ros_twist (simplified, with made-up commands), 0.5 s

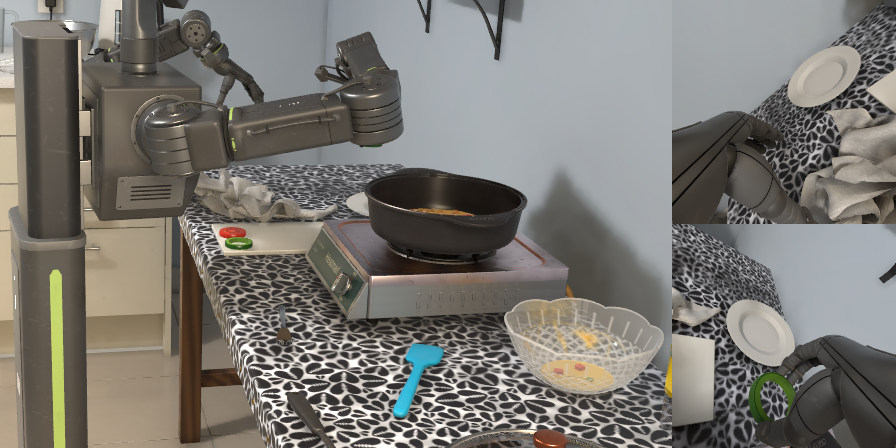R 511 42 241, 1 1 -100, 74 67 1, 46, tips 13 9 104, 20 68 105, 5 67 105, -8 35 49, -18 34 44. L 364 437 225, 0 0 -100, -100 0 0, 81, tips 13 10 103, 18 -89 104, 3 -90 105, -11 -90 102, -24 -88 86. Base. Camera -325 -1831 682, 37 88 -29, 93 -37 5

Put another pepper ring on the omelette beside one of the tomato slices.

right_twist: {linear: {x: 0.045, y: -0.227, z: -0.011}, angular: {x: 0.00, y: -0.01, z: -0.41}}
right_gripper: {position: 0.031}
right_thumb: {thumb_x: 0.000, thumb_y: 0.000, thumb_z: 0.000}
right_index: {index_x: 0.000, index_y: 0.000, index_z: 0.000}
right_middle: {middle_x: 0.000, middle_y: 0.000, middle_z: 0.000}
right_ring: {ring_x: 0.000, ring_y: 0.000, ring_z: 0.000}
right_little: {little_x: 0.000, little_y: 0.000, little_z: 0.000}
left_twist: {linear: {x: 0.000, y: 0.000, z: 0.000}, angular: {x: 0.00, y: 0.00, z: 0.00}}
left_gripper: {position: 0.081}
left_thumb: {thumb_x: 0.000, thumb_y: 0.000, thumb_z: 0.000}
left_index: {index_x: 0.000, index_y: 0.000, index_z: 0.000}
left_middle: {middle_x: 0.000, middle_y: 0.000, middle_z: 0.000}
left_ring: {ring_x: 0.000, ring_y: 0.000, ring_z: 0.000}
left_little: {little_x: 0.000, little_y: 0.000, little_z: 0.000}
cmd_vel: {linear: {x: 0.000, y: 0.000}, angular: {z: 0.000}}
